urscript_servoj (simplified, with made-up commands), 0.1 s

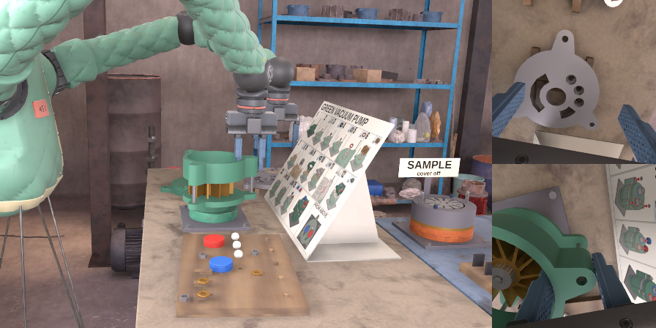R joints -47 141 43 121 112 -61 150, 655 -185 131, -1 0 -100, 100 5 -1, 40. L joints 113 35 -116 104 -75 74 153, 767 116 121, 0 0 -100, 100 1 0, 102. Torso joints 547. Camera 508 -1324 389, 12 97 -22, 99 -11 3
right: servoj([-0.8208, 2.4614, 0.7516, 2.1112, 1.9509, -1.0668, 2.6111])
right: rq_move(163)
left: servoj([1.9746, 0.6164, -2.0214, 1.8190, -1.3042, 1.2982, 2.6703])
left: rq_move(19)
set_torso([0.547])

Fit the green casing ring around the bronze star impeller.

right: servoj([-0.8413, 2.4699, 0.7507, 2.0915, 1.9890, -1.0866, 2.5832])
right: rq_move(208)
